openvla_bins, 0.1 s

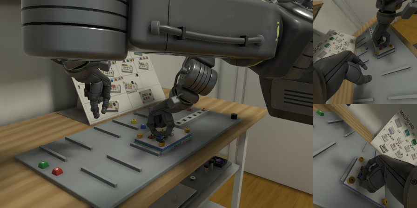R 10 86 778, -4 95 30, -73 -23 64, 0, tips 15 32 90, 18 44 92, 6 36 56, -8 33 50, -17 32 46. L -130 17 673, -3 95 30, -32 28 -91, 9, tips 13 -24 105, 13 -55 105, 5 -36 63, -8 -34 56, -18 -33 50. Base. Camera 361, 3 -95 -30

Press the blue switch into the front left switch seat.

128 129 128 128 130 129 0 128 128 128 128 128 128 128 128 128 128 128 128 128 128 128 128 128 128 128 128 128 29 128 128 128 128 128 128 128 128 128 128 128 128 128 128 128 128 128 128
